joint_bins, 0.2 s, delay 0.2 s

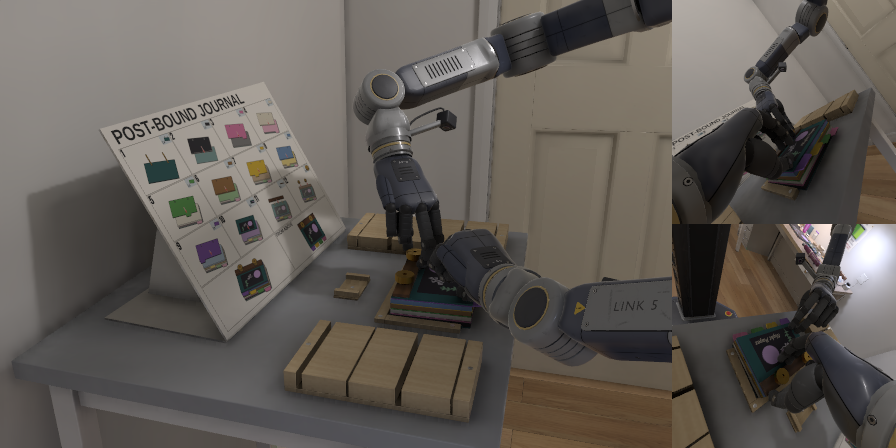R joints 25 70 -95 67 111 -75 -89, 444 -42 54, -1 0 -100, -57 82 0, 48, tips 15 14 124, 24 75 126, 7 79 125, -10 40 64, -21 39 59. L joints 92 48 -139 101 -5 23 34, 369 48 55, 40 -60 -70, -39 58 -72, 10, tips 15 -35 123, 23 -61 125, 6 -60 125, -10 -40 66, -21 -39 60. Torso joints 601. Base. Camera 281 813 414, 30 -89 -34, -95 -31 -3

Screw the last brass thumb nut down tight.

127 135 128 135 132 131 140 110 128 128 128 128 128 128 129 129 129 128 128 128 128 128 128 128 128 128 128 128 128 128 99 128 128 128 128 128 128 128 128 128 128 128 128 128 128 128 128 128 128 128
